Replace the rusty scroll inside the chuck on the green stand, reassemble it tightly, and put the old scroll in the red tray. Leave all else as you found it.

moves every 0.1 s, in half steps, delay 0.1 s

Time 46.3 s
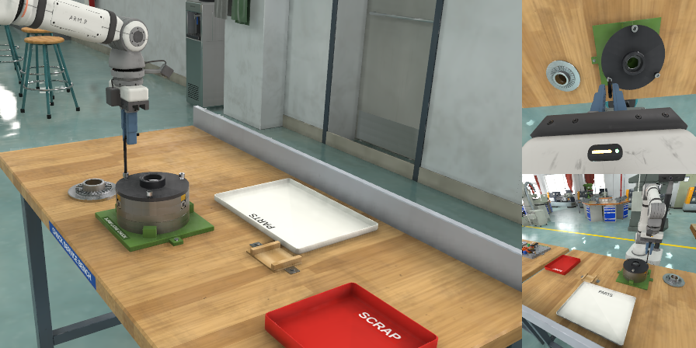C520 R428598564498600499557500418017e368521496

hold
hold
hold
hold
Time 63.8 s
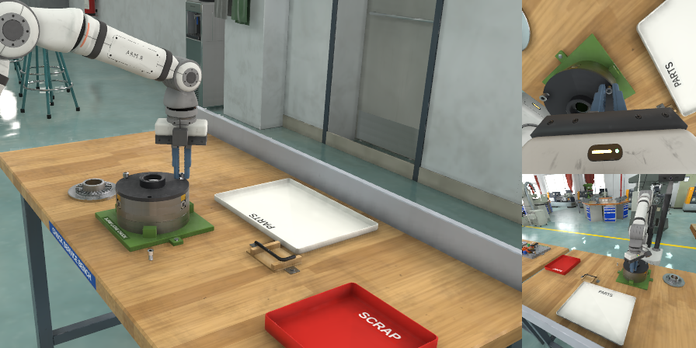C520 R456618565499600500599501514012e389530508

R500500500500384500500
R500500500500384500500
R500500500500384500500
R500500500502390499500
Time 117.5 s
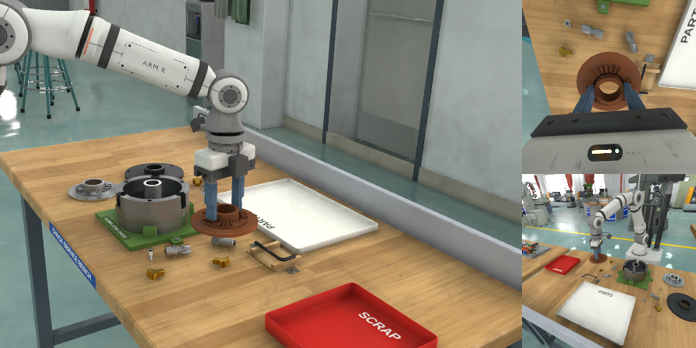C520 R486614503499600500572501569053e398530486

R582518402502522499500
R582518402500522497500
R582520402499524498500
R583520403499524498500
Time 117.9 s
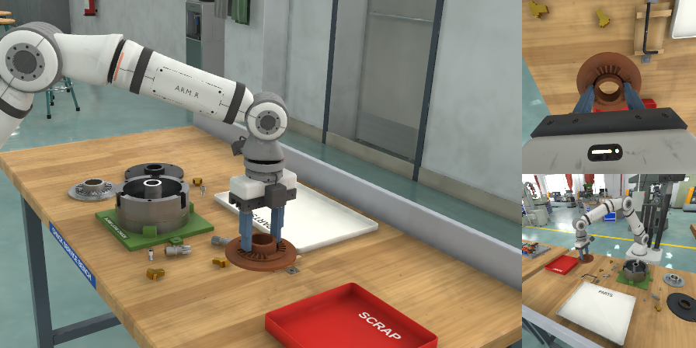C520 R503619483500600501583500556053e413539479

R583520403499522498500
R578516407499522498500
R571514414500520500500
R557512432500516500500
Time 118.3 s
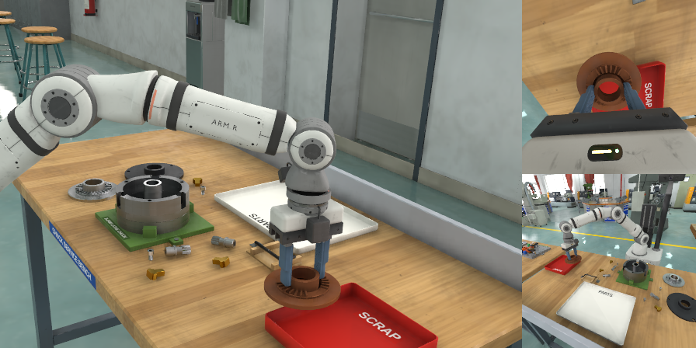C520 R521624463500600500591500542053e429555470

R540506452499512498500
R520498477
hold
R498494501
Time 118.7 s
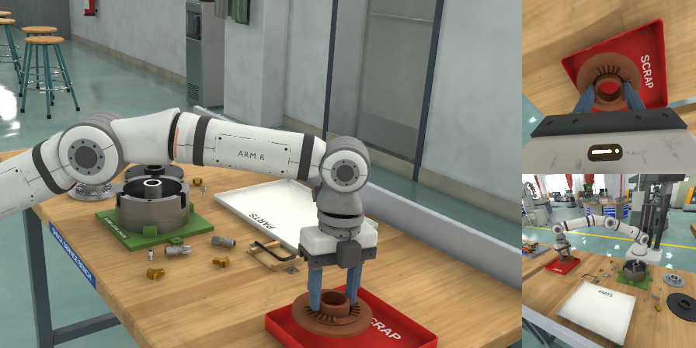C520 R530627453500600500594500534053e438569465

hold
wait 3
R497492500
hold
hold
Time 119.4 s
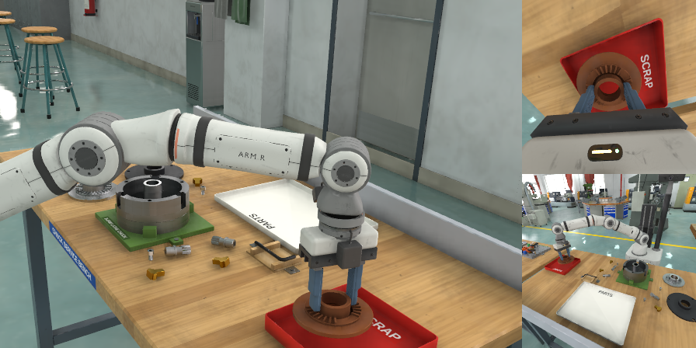C520 R530627453500600500594500534053e438569465

hold
R497512500
R497532500
R498540501
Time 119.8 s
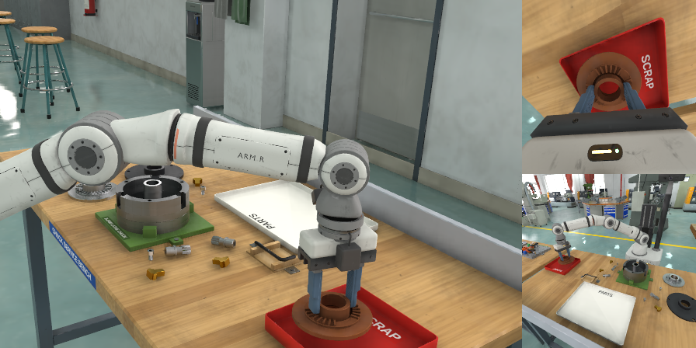C520 R530630453500600500594500534053e438568465

R498534501
R497524500
R499514498
hold
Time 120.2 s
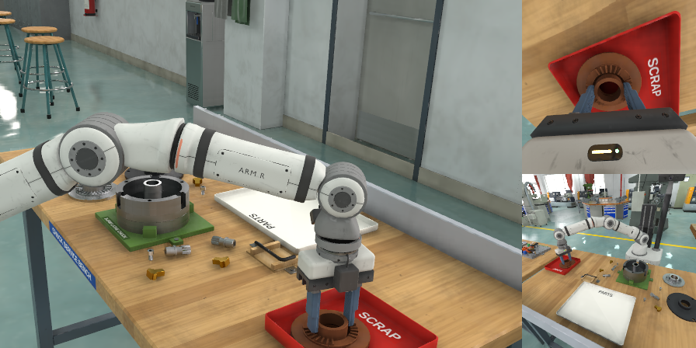C520 R530638453500600500594500534053e438569465

R498498501
hold
hold
R500502500500500500520
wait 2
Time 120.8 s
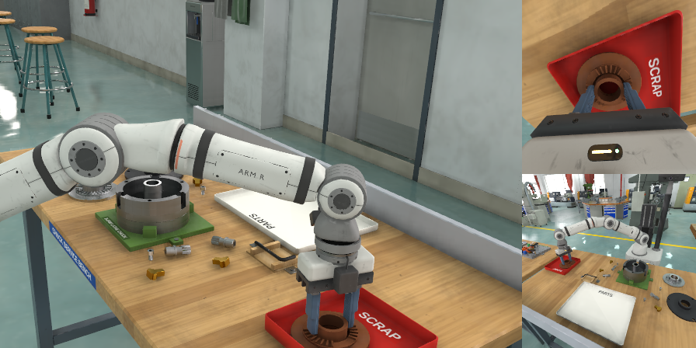C520 R530638453500600500594500534053e438569465

hold
hold
hold
R497490500
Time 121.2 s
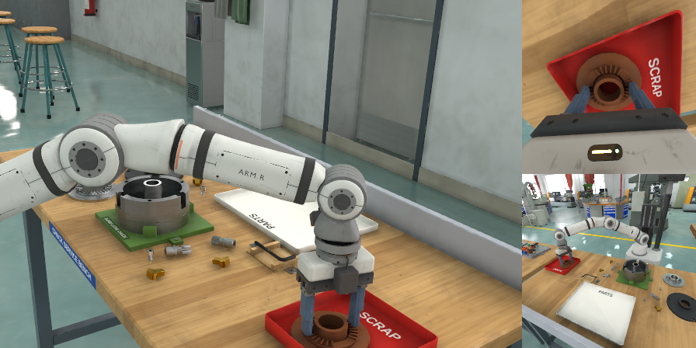C520 R530638453500600500594500534073e438569465

R497468503
R482452519500494500500
R459450547500488500500
R436458572500482500500
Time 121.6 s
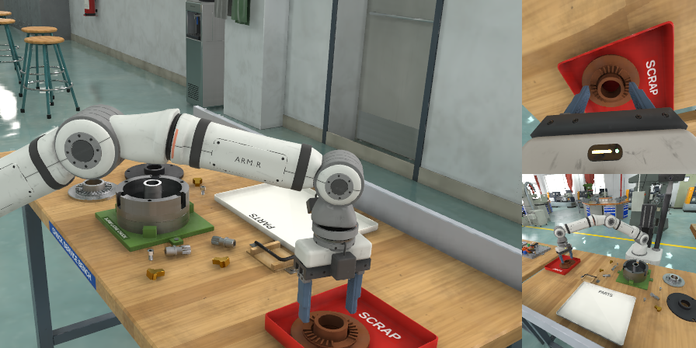C520 R527632455500600500593500536073e436566466

R422468587500478500500
R417478591501476502500
R416480592501474502500
R417482594500474500500
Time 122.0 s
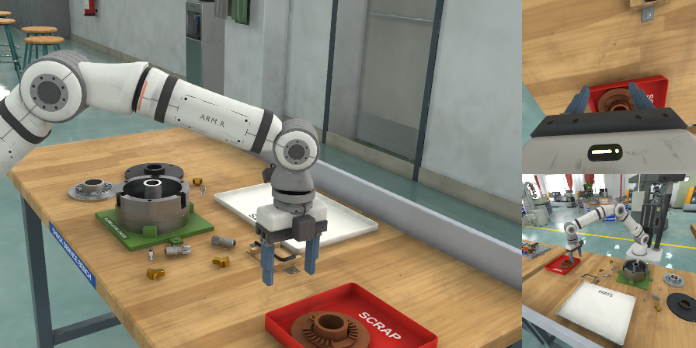C520 R511625473500600500586500550073e422547474

R417482594500476500500
R417480594501476502500
R416480592501476502500
R416480592501476502500
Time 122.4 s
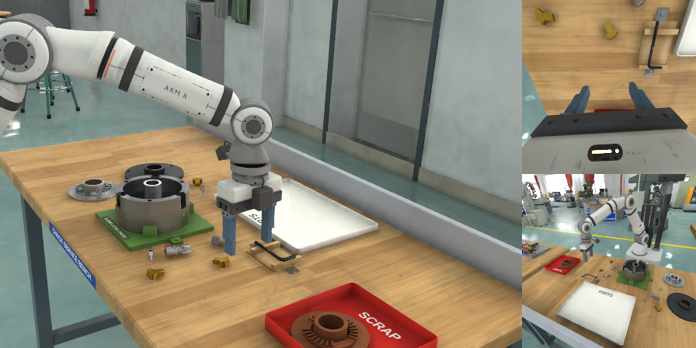C520 R494622492500600500576500565073e407535482

R417480594500476500500
R417482594500476500500
R417482594501474502500
R417482591501474502500
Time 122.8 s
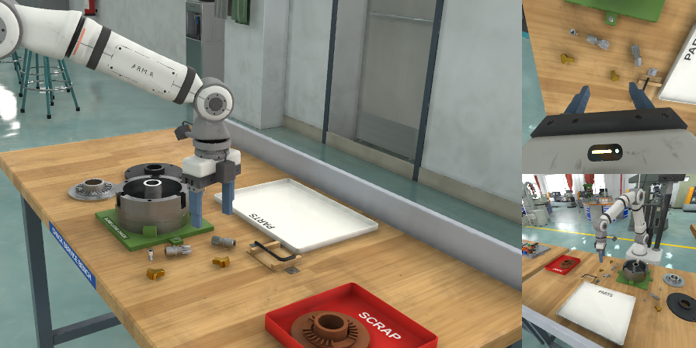C520 R476618512501600499563500578073e393527488

R419482592501476502500
R417484594501476502500
R416488595501476502500
R416492595500476500500
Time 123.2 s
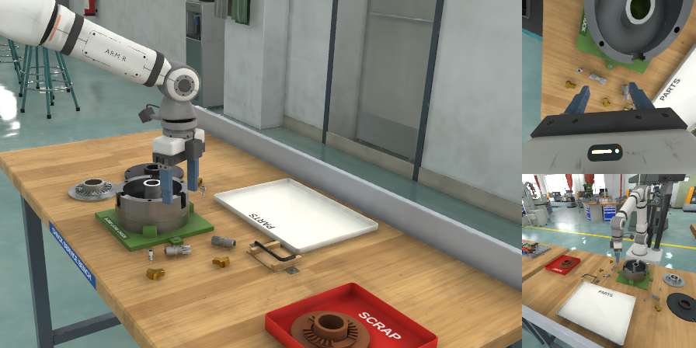C520 R458614531500600500548500588073e381523491

R416496595500476500500
R417500594501476502500
R417502594501476502500
R417500597501474502500
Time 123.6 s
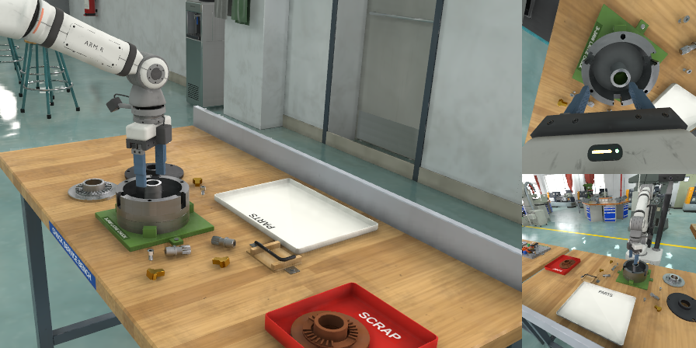C520 R440614550501600500532500595073e374522494

R417498597501474502500
R417506594501476502500
R417518594501476502500
R419532592501476502500
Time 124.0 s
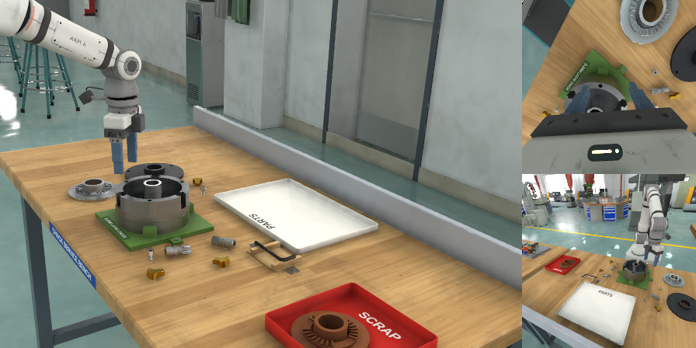C520 R422615570500600500514500599073e370522500

R422544590501478502500
R428550584501478502500
R431552582501480502500
R441544570500482500500
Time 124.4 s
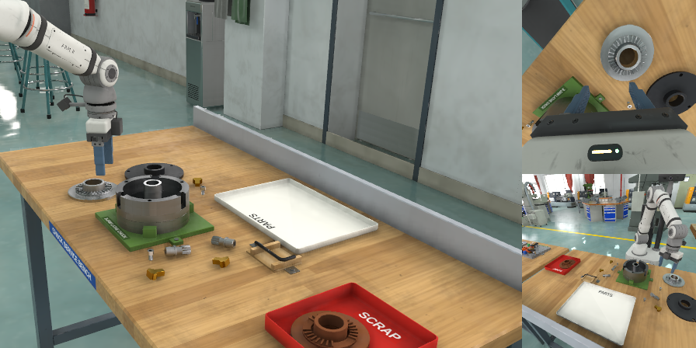C520 R406624587500600500497500600073e369525510

R455534552500488500500
R474520531503492500500
R489510512
hold
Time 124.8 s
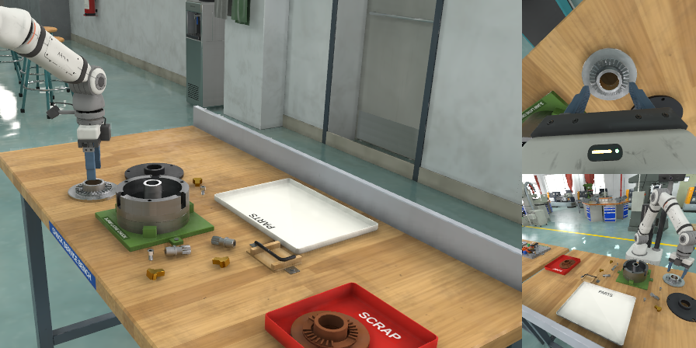C520 R397630597500600500489500599073e368529519

hold
hold
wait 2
R503500500
hold
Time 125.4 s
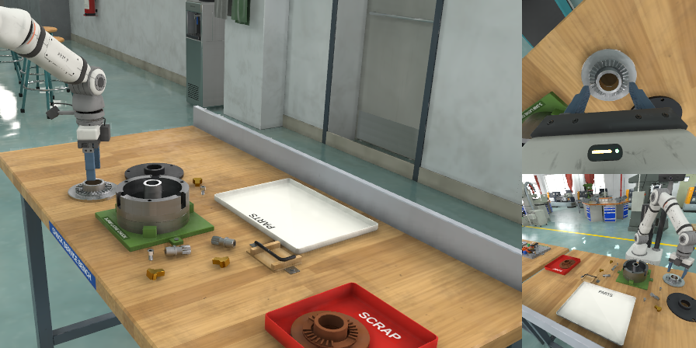C520 R397630597500600500489500599073e368529519

hold
hold
R497516500
R494532500
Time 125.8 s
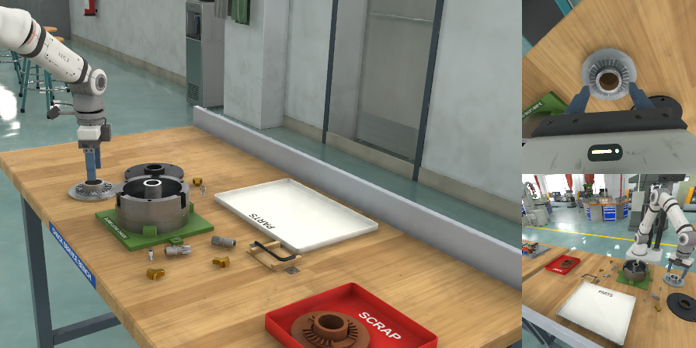C520 R398630597500600501489499599073e368529519

R494540500
R497536500
R500522500
hold
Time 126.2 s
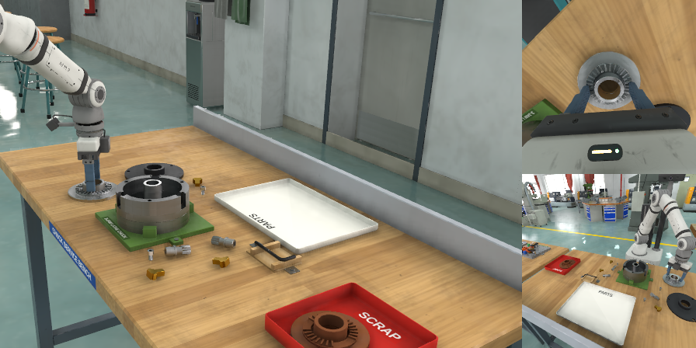C520 R397638597500600500489500599073e369530522

hold
R500500500500500500460
R500500500500500500460
R500500500500500500460
R500500500500500500460
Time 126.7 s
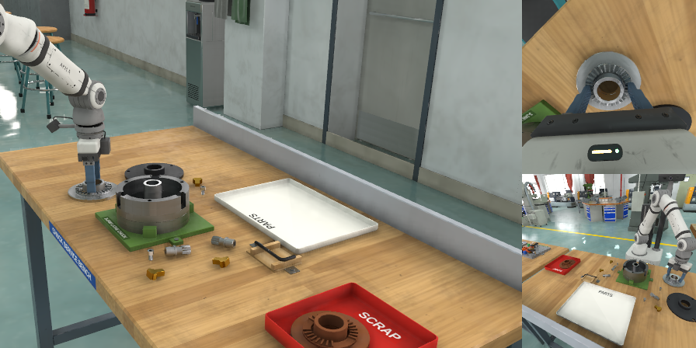C520 R397639597500600500489500599064e369530523

R500500500500500500460
R500500500500500500490
R500500500500500500490
R500500500500500500490
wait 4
R502476499
R506448495
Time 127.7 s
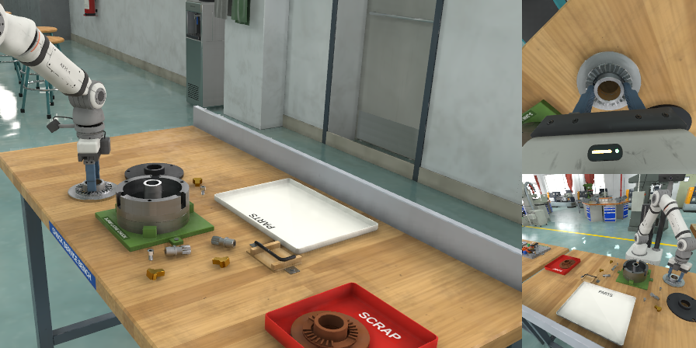C520 R397639597500600500489500599053e369530523

R521416479500506500500
R538396459500514500500
R556394446500518500500
R568404435502522499500
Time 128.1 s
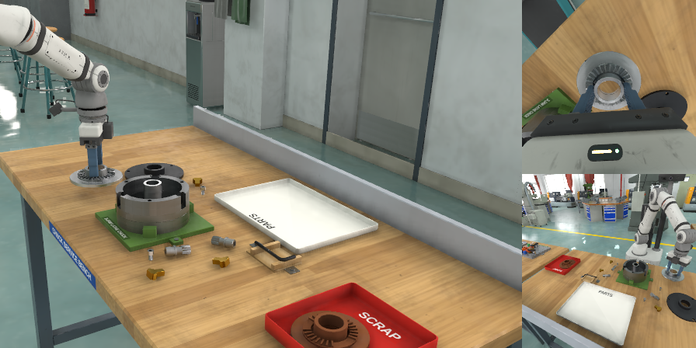C520 R401625593500600500493500600053e368527515

R579432423502526499500
R587456414500528500500
R591478410500530500500
R594492410500530500500
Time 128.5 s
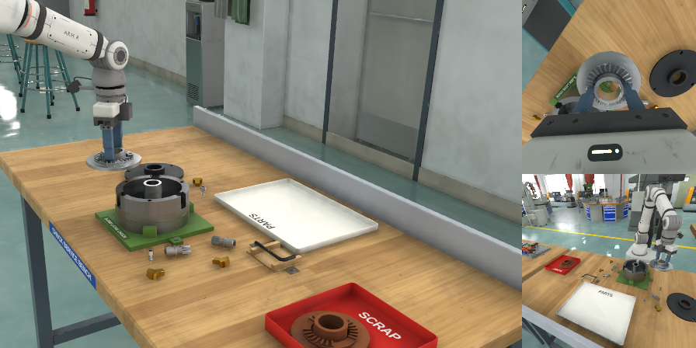C520 R417611578500600500511500599053e369523503

R590498411500530500500
R582500418500526500500
R562502438499520498500
R541504459499514498500
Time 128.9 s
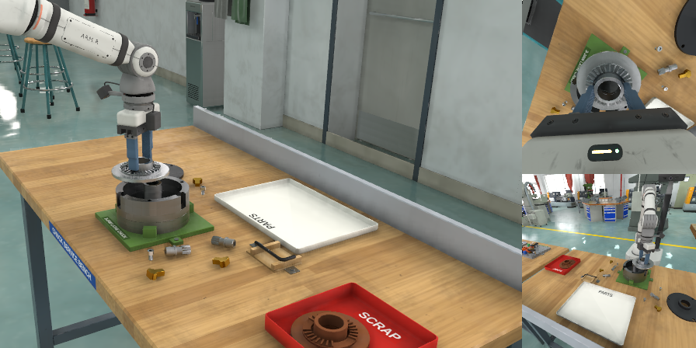C520 R436611560499600501532500595053e373522498

R521502482
hold
hold
hold
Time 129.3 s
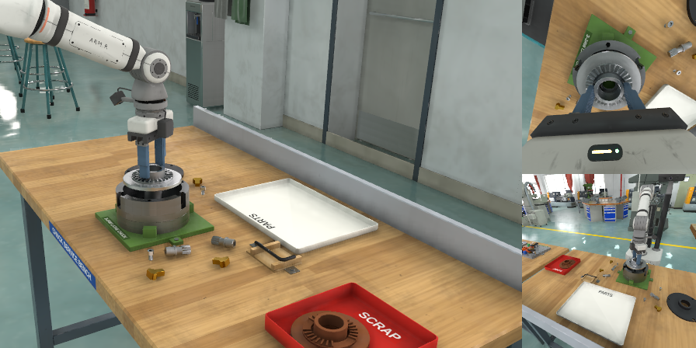C520 R442612554500600500537500593053e375523497

hold
R499496498502500499500
hold
R499498498
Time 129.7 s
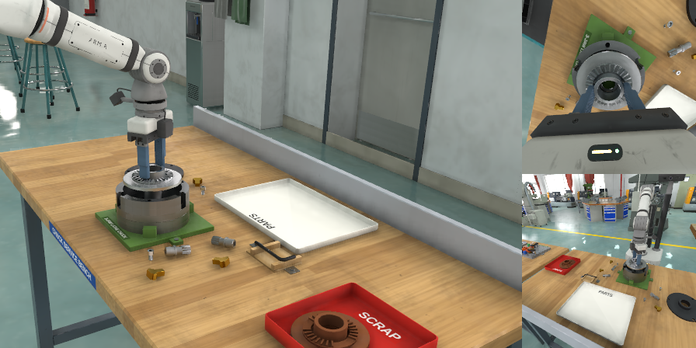C520 R442613555500600501537499593053e375523497

R499500498
R499504498
R499504498
hold
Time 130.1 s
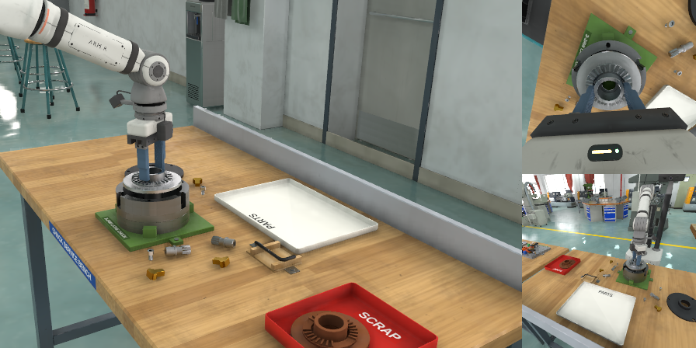C520 R442614554500600501537499593053e375523497

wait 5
R497494500
hold
hold
hold
R499508498
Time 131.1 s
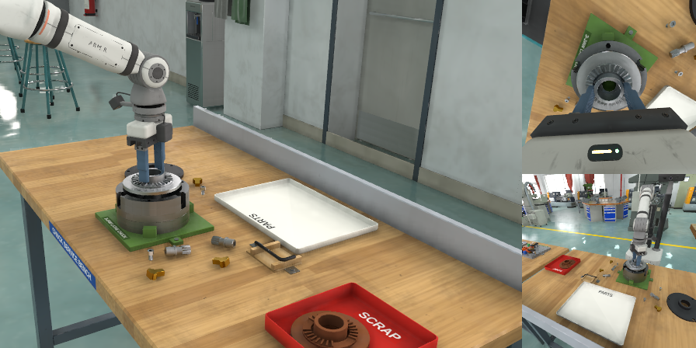C520 R441615554500600501537499593053e375523497

R500522500
R500532500
R499534498
R499532498
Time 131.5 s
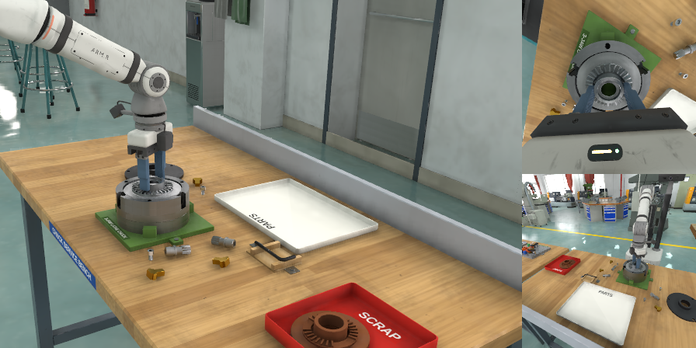C520 R441621554500600501537499593053e376523498

R499530498
R498524501
R497518500
hold
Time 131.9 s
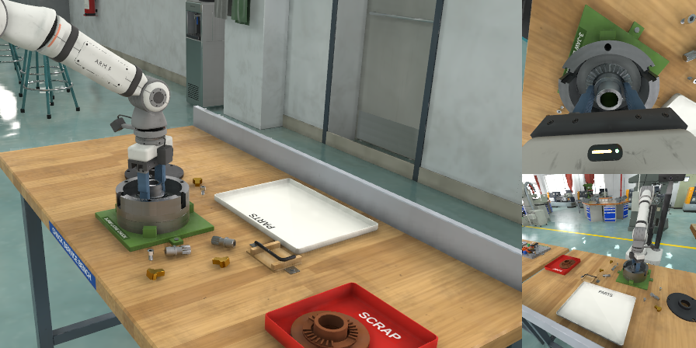C520 R441628555500600501537499593053e379524500

R499498498
hold
hold
R500500500502500499515
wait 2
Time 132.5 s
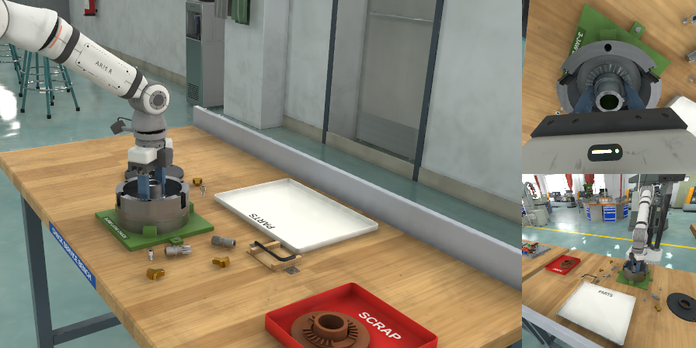C520 R441628554501600500537499593053e379525501

hold
R499500498500500500500
hold
R500490500
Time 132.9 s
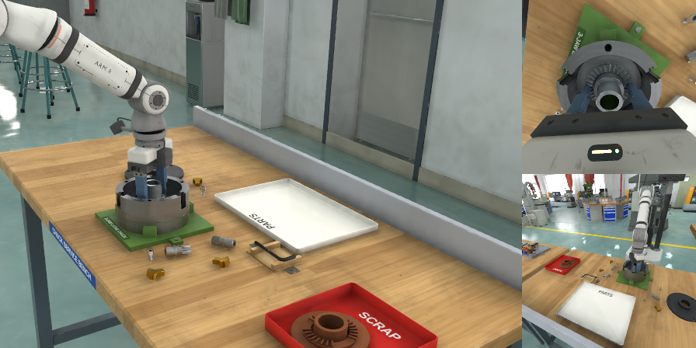C520 R441629554501600501537499593068e379525501

R500470500
R502444499
R503420497
R525426483499502498464
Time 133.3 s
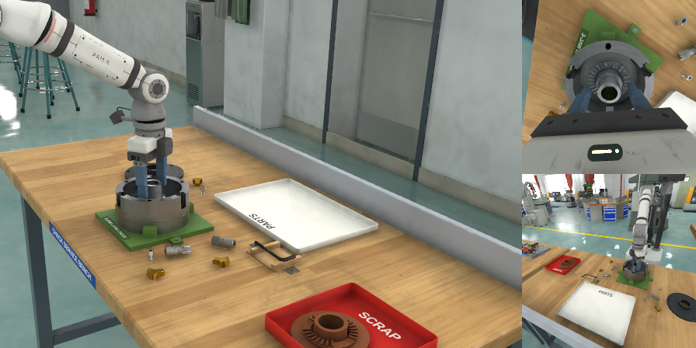C520 R442621554501600501537499593068e377524499

R562460459497504497500
R590498442497504497500
R599518437497504497500
R592534441498504494500
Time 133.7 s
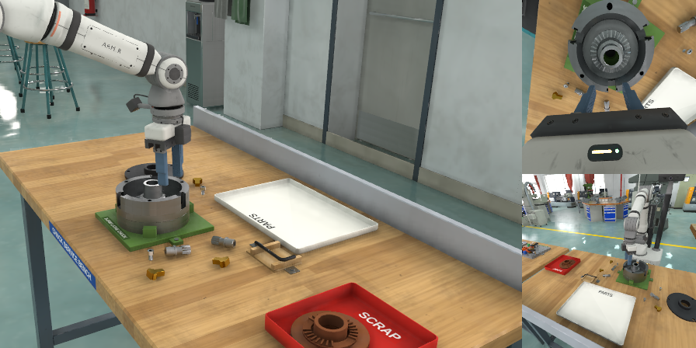C520 R455614546502600500540499592045e380524497

R583556446498504494500
R571572454496504495500
R562576459497504497500
R550566467
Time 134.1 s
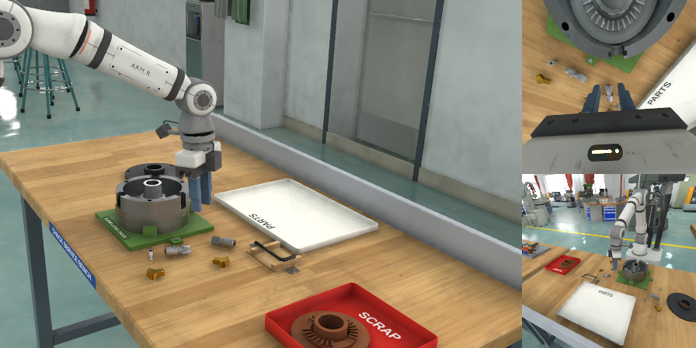C520 R472626535505600497542500591032e391528498

R536550477500502497500
R521530487
R509512495499500498500
R503500497499500498500
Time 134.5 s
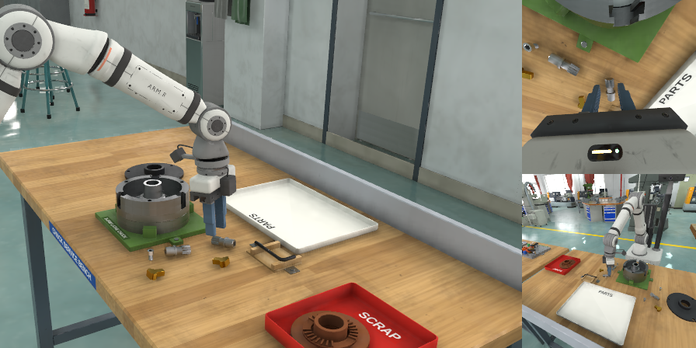C520 R479635531506600497543500590032e400533498

R500498500
hold
R498508501
R500520503
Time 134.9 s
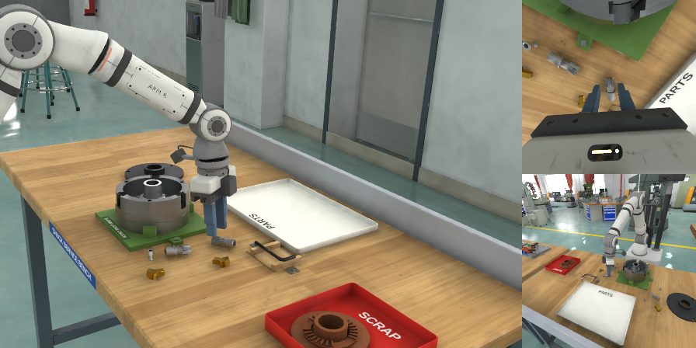C520 R479635531507600497543500590032e400533499

R500530503
R500532503
R498524501
R500512500
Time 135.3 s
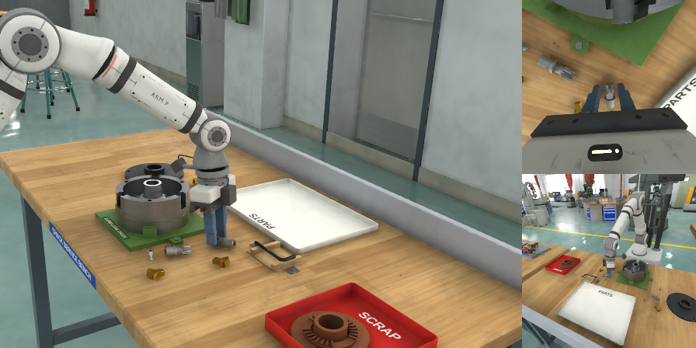C520 R479641532507600497543500590032e402534500

hold
hold
R500498500500500500468
hold
hold
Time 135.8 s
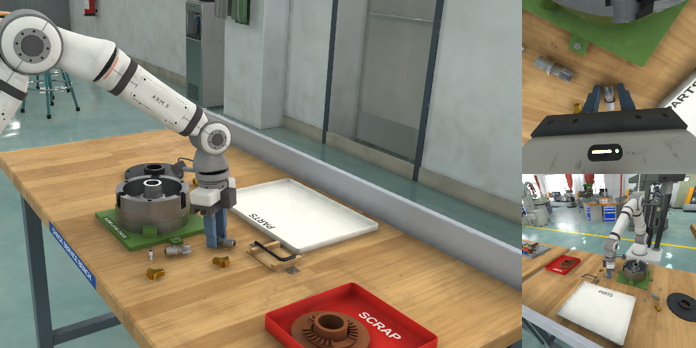C520 R479642531507600497543500590030e402535500

hold
hold
hold
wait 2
R499480498
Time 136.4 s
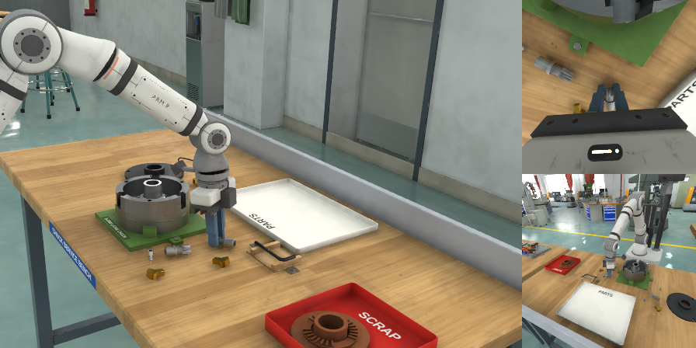C520 R479642532507600497543500590017e402535500

R496456501
R487430509
R473416518500500503500
R458406528501500504500
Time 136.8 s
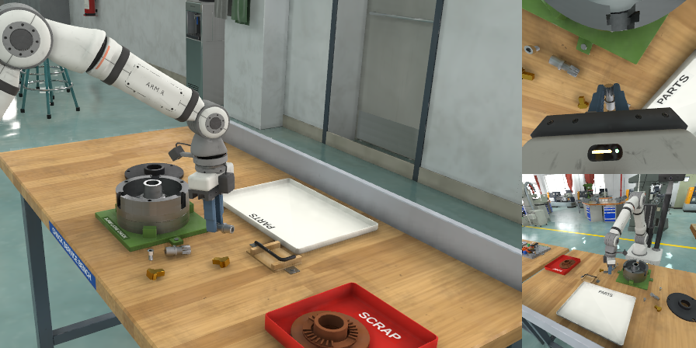C520 R477632533507600497543500590017e399532499

R447408536503500503500
R429428546502500506500
R417452554504500507500
R415480558504500507500
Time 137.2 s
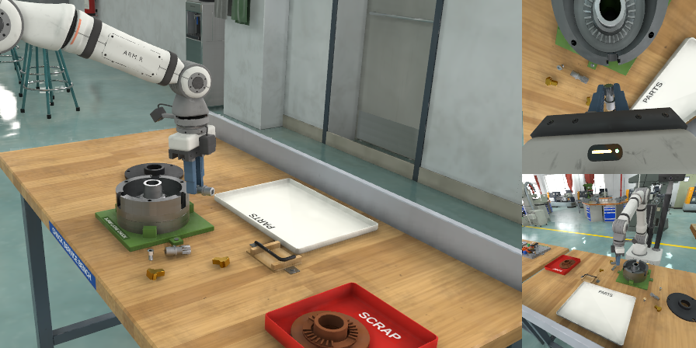C520 R464615541503600498543500590017e388527497

R420500554502500506500
R445520537501500504500
R473530518
R491524505501500502500
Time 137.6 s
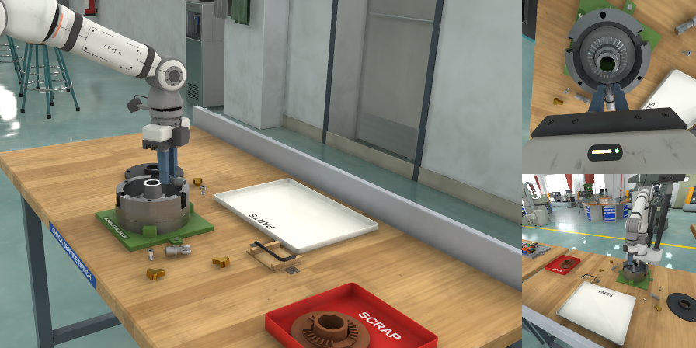C520 R450616550500600500543500590017e380524498

hold
hold
hold
hold
hold
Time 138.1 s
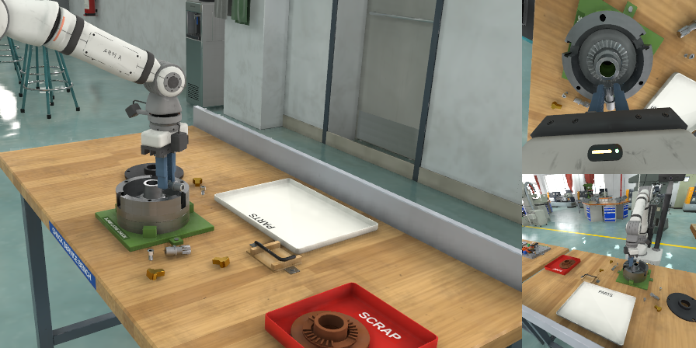C520 R450618550500600500543500590017e381525499

R500502500
R503506500
R503510500
R500512500
R500514500
